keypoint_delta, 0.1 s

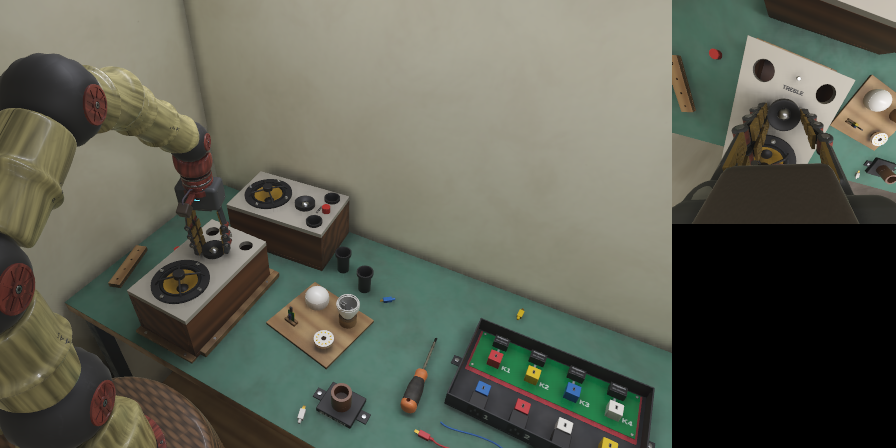R -291 799 863, 1 100 0, 99 -1 -13, 52. Base. Camera 954, 0 65 76, 100 0 0

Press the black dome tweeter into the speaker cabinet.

R500510498512500497488500500 B500500500
